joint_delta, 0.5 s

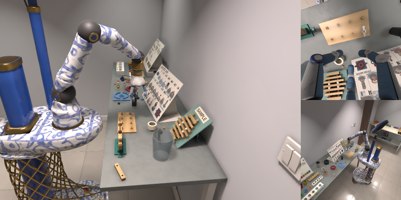R joints 26 24 57 113 -25 56 -3, 435 143 170, 1 -1 -100, 70 72 0, 45, tips 0 -31 146, 26 15 146, -26 15 146. Torso joints 573. Base. Camera 339 -930 701, 15 88 -45, 99 -14 5

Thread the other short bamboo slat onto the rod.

R500500500500500500500501t500500500i500500500m500500500 B502619499
